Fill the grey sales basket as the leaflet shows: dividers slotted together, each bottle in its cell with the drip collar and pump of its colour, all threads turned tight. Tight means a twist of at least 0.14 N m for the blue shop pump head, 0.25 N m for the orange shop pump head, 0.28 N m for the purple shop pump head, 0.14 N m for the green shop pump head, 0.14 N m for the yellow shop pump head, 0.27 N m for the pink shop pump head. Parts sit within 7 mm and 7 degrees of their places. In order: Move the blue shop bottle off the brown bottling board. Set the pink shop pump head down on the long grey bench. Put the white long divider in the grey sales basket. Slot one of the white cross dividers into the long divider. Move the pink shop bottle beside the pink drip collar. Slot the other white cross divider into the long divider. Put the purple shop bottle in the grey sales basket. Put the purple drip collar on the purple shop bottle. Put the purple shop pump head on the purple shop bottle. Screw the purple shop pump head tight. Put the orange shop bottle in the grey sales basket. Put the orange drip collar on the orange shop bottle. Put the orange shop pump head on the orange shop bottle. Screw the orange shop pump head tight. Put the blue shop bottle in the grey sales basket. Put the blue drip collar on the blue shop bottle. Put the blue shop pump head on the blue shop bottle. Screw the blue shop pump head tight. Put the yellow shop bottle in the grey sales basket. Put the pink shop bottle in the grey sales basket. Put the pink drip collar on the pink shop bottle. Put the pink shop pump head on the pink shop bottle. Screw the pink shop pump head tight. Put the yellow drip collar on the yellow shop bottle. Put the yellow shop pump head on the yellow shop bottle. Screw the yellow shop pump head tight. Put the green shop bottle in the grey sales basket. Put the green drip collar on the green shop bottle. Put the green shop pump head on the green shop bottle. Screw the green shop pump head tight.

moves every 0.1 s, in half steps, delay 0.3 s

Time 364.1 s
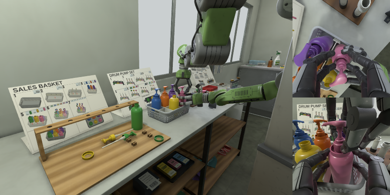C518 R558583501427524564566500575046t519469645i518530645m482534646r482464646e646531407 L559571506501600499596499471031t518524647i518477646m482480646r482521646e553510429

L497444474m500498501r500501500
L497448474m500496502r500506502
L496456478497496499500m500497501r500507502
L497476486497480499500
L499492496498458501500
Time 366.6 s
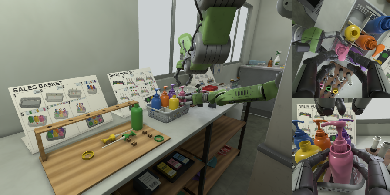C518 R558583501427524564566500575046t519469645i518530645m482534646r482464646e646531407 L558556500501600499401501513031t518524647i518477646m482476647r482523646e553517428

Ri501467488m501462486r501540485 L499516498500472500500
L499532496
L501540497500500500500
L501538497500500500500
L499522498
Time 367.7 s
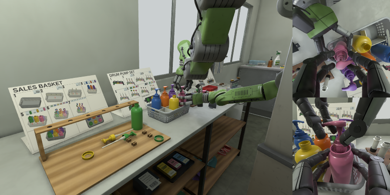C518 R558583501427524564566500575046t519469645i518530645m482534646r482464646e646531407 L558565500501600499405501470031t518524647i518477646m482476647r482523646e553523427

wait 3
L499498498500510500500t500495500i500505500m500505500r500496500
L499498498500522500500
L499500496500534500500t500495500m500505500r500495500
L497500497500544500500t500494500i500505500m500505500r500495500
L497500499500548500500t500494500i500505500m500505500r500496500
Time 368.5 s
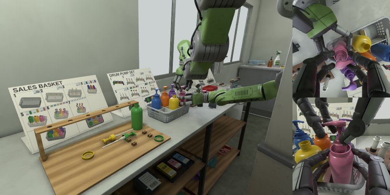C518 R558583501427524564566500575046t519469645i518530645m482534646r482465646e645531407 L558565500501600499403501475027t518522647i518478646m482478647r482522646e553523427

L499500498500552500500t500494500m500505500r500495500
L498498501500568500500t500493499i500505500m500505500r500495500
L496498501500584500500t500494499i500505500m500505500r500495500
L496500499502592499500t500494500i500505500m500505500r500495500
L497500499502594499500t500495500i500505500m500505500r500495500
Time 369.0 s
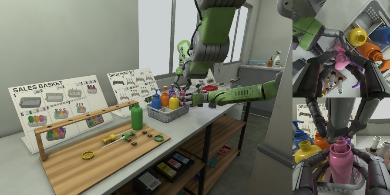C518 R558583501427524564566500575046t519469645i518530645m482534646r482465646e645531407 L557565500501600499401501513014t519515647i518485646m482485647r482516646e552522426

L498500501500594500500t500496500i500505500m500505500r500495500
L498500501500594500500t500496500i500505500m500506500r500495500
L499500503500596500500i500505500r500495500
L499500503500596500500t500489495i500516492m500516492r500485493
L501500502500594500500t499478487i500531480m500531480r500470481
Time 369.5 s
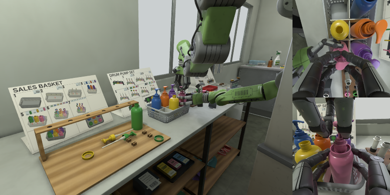C518 R558583501427524564566500575046t519469645i518530645m482534646r482465646e646531407 L556565501500600499445501583000t519507647i518491647m482492647r482509647e552519426

L501500502502594499500t499470480i500541469m500540469r500460470
L503498501502594499500r500463472
L503498501500594500500t500472481
R499500498 L503498501500594500500
L503498501500594500500
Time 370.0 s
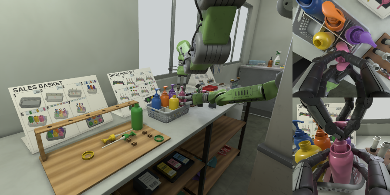C518 R558583501427524564566500575046t519469645i518530645m482534646r482465646e646531407 L556565502499600500540501592000t518503646i518494646m482496646r482504645e552516426

L504500499500596500500i500539470
L504500499502592499500
L503500497502574499500
L501500496500554500500
R498500501500500500500 L501502496498530501500
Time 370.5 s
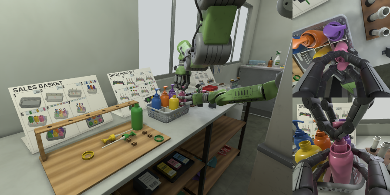C518 R558583501427524564566500575046t519469645i518530645m482534646r482464646e646531407 L557565503499600500597501526000t519503646i518494646m482496646r482504645e553512426

hold
Ri501468488m501462486r501541484 L499502496500502500500m500537471
hold
L501502496500502500500
L501502496498508501500
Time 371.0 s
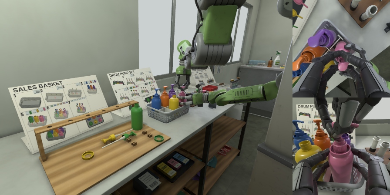C518 R559583501428524565567500575045t519468645i518530645m482533645r482464646e646531407 L558565503500600501600500493000t520502645i518493646m482497646r482506646e553511426

Rt499523493i501467488m501461486r501542484 L501502496498514501500
L501502496500516500500
Ri501467488m501462486r501541484 L501502496500514500500i500541470
L498502494500510500500t498475483
hold
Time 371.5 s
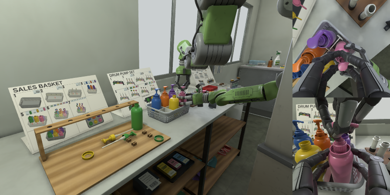C518 R559583501428524565567500574045t519468645i518530645m482533645r482464646e646531407 L558565503500600501599500486000t520501645i518493647m482497646r482506646e553511426

Ri501468488m501462486r501541484 L498504494499502503500
hold
hold
L498504494498484501500t499476483i500541470m500536472r500461471
L498504494498464501500t499485490i500530481m500525482r500471481
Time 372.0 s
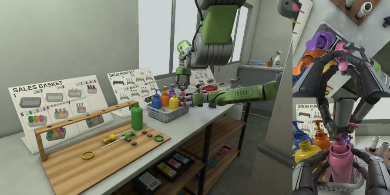C518 R559583501428524565567500574045t519468645i518529645m482533645r482464646e646531407 L558565503500600501598500481000t520501645i518492647m482497646r482507646e553511426

Ri501468488m501462486r501542483 L496504495498442501500t499504498i500507494m500502495r500495494
L496502495498426501500t499517501i500489499m500484500r500513500
L497500497498434501500t499518501i500485501m500484501r500515501
Ri501468488m501462486r501541484 L497498499501452502500t500516502r500514503
L499498496501474502500t500506501
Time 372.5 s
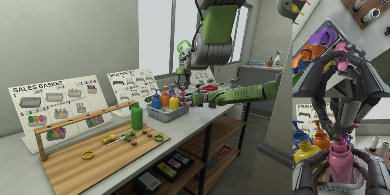C518 R559583501427524564566500575045t519468645i518530645m482533645r482464646e646531407 L557565503500600501599500515000t519506645i518494645m482494645r482506644e552513426

L501496496500490500500
L499482498t500499500i500499500
L499468498
L499458498
L499456498
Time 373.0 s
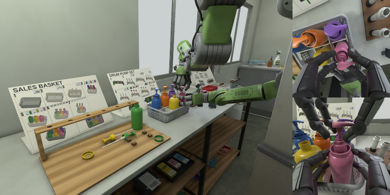C518 R558583501427524564566500575046t518468645i518530645m482533645r482464646e646531407 L557565503499600500590501545027t519522647i518479647m482480646r482520647e553513426

L499472498
L499490498
hold
hold
Rt500517496i501475493m501471492r501532490 Lt500503500i500497500m500496500r500503500
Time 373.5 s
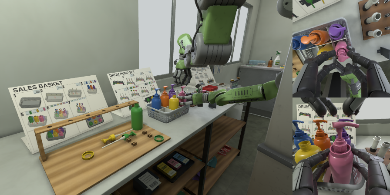C518 R558583501427524564566500575046t518468645i518530645m482533645r482464646e646531407 L557556503499600500590500544026t519521646i518479647m482480646r482521647e553509427

Rt500506499i500491498m500490498r500512498 Lt500507500i500492500m500492500r500508500
Rt500499500i500501500m500500501r500499500 Li500493500
R499500498t500499500m500501500r500499500
Rt500498500i500501500m500501500r500498500
Rt500498500i500501500m500502500r500498500
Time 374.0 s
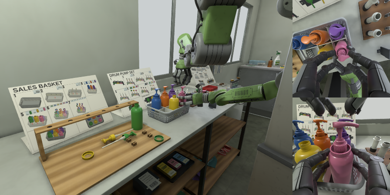C518 R558583501427524564566500575048t519467646i518532646m482535646r482463646e646531407 L557556503499600500590501544038t519527646i518473647m482474647r482526647e553509427

Rt500494500i500507500m500505500r500495500
Rt500492500i500510500m500508500r500494500
Rt500494501m500509501r500496501
Ri500504501m500509501r500499501
R503498497m500508501 L497498497
R511496490m500507500r500502500 L482488496500498500500
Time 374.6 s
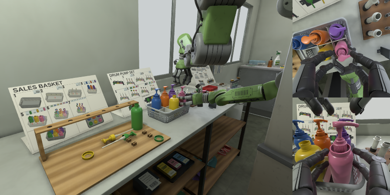C518 R558583501427524564566500575064t519460646i518539646m482538646r482457646e646531407 L557556503499600500590500544041t519528646i518472647m482472647r482528647e553509427

R522492479 L459480492500494500500
R532488471 L432480482500488500500
R535486468m500502500 L411486473500486500500
R526486471m500499500 L403494467500484500500
R518490481m500496500 L400498464500484500500
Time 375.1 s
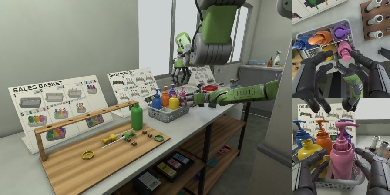C518 R562582498427525564566500575068t519458647i518542647m482546647r482458647e649529403 L550553502499600500588500547041t519528646i518472647m482472647r482529647e549508426

R509494490m500495500 L400500464498486501500
L400500466498486501500
L402500465500484500500
L403500461501484502500
L405498456499484503500
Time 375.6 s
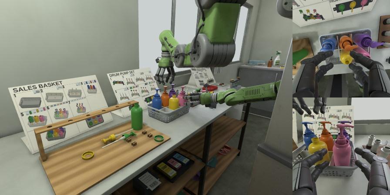C518 R567580493427524564566500575068t519458647i518542647m482544647r482458647e651526398 L523552493500600500580500559041t519528646i518472647m482472647r482528647e538509420

L408498451498484501500
L410498445500484500500
L413498442501484502500
L415498437499484503500
L420500433498484501500
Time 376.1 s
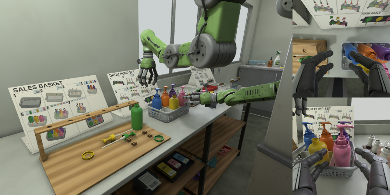C518 R567580493427524564566500575068t519458647i518542647m482542647r482458647e651527398 L496552482500600500570500571041t519528646i518472647m482472647r482528647e529509414

L425498429500486500500
L428498424501486502500
L431498421499484503500
L435498419498484501500
L440500416498484501500
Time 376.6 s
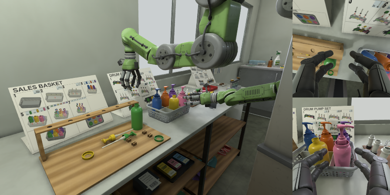C518 R567580493427524564566500575068t519458647i518542647m482542647r482458647e651527398 L474552464500600501559499581041t519528646i518472647m482472647r482528647e522509405

L443498412498484501500
L448498408498484501500
L453500406498484501500
L459500404501486502500
L465502402500486500500
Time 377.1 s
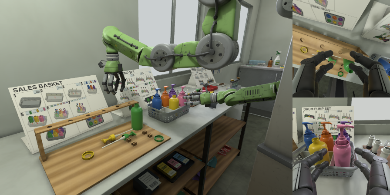C518 R567580493427524564566500575068t519458647i518542647m482542647r482458647e651527398 L456552441500600500546500589041t519528646i518472647m482472647r482528647e517508396

L466510402498484501500
L470522405498482501500
L474542411498482501500
L479558418498482501500
L486572431498482501500
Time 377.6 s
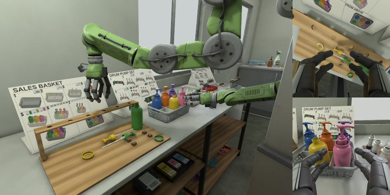C518 R567580493427524564566500575068t519458647i518542647m482542647r482458647e651527398 L445554414500600501532499595041t519528646i518472647m482472647r482528647e515510387

L492584443498482501500
L496590453499484503500
L498594460501484502500
L500590464501486502500
L501584468499488503500
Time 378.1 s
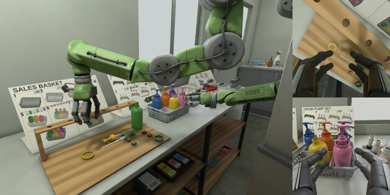C518 R567580493427524564566500575068t519458647i518542647m482542647r482458647e651527398 L440573395501600500515500599041t519528646i518472647m482472647r482528647e515520380

L503564478499492503500
L502542489501494502500
L501520497
L504506499
hold
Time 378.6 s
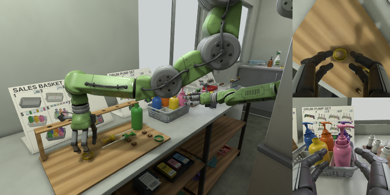C518 R567580493427524564566500575068t519458647i518542647m482542647r482458647e651527398 L439595386501600500504500600041t519528646i518472647m482472647r482528647e515526378

hold
L503498501
hold
R504500501 L503498501
R506500500 L505498502
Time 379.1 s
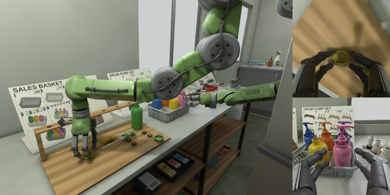C518 R567580493427524564566500575068t519458647i518542647m482542647r482458647e651527398 L439597386500600500504500600041t519528646i518472647m482472647r482528647e515527378

R506500500
hold
hold
hold
L503508497
L503520497
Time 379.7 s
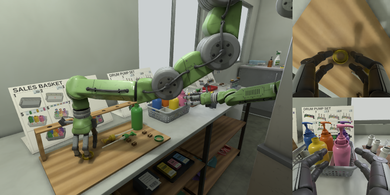C518 R568580493427524564566500575068t519458647i518542647m482542647r482458647e651526398 L439597386500600500504500600041t519528646i518472647m482472647r482528647e516527378

L503520497
L504516499498500501500
hold
hold
hold
